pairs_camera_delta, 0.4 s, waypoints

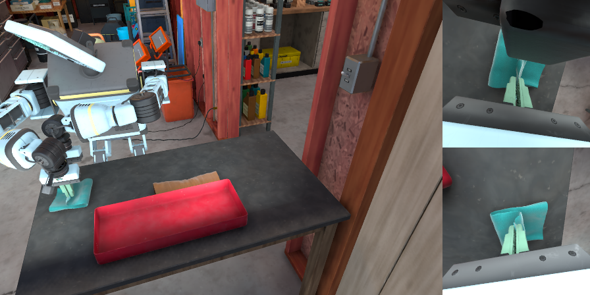R -535 160 1054, -7 70 72, -96 15 -23, 3. L -558 117 1110, 6 92 39, -97 15 -20, 5. Base. Camera 782, 0 -82 -57

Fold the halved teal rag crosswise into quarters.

R: position x=-25 y=+25 z=+7 rotation rx=-0.3 ry=+0.2 rz=-0.1 grip=+2 | L: position x=-26 y=+25 z=+10 rotation rx=+0.0 ry=+0.0 rz=+0.2 grip=+15 | base forward=+0 left=+0 turn_left=+0.0
